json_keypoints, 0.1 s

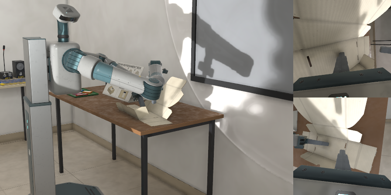R 585 -131 118, 15 36 -92, 10 -93 -34, 0. L 588 19 17, 2 -65 -76, 1 -76 65, 0. Base. Camera -464 -2239 652, 42 88 -21, 90 -43 0
{"right": {"points": [567.1, -173.7, 228.4, 583.7, -121.6, 121.1, 585.6, -140.3, 114.2]}, "left": {"points": [585.6, 97.0, 108.4, 588.2, 11.5, 23.7, 588.0, 26.7, 10.7]}, "base": [0.0, 0.0, 0.000]}

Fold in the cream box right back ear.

{"right": {"points": [607.9, -212.2, 215.3, 640.1, -161.4, 110.9, 641.3, -180.2, 104.1]}, "left": {"points": [583.2, 95.4, 101.7, 584.6, 10.8, 16.0, 584.3, 26.2, 3.2]}}
